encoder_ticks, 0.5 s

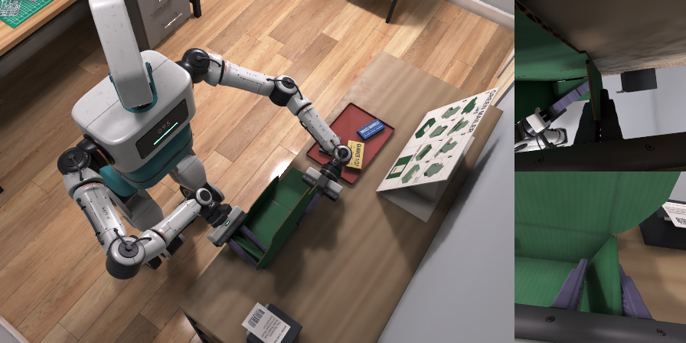R joints 93 22 -117 117 -163 83 -66, 560 -65 28, 88 2 -47, 2 -100 -1, 41. L joints 65 37 -71 54 -31 71 -94, 587 102 50, 3 -97 -26, 100 4 -1, 3. Torso joints 297. Base. Camera 795 -418 1348, -28 39 -88, 79 62 2
3102,2304,716,3382,197,2993,1298,41,2792,2465,1237,2661,1698,2858,981,3,297,0,0,2048

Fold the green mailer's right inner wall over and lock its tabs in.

3101,2302,717,3379,199,2997,1299,37,2795,2461,1236,2654,1697,2868,979,0,297,0,0,2048
